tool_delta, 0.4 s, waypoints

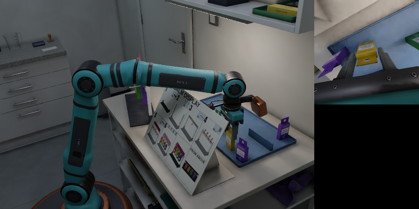R 248 726 1009, 0 100 0, -24 0 97, 53. Base. Camera 809, -4 49 87, 100 8 0

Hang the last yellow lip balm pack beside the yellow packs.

R497503493500499500491
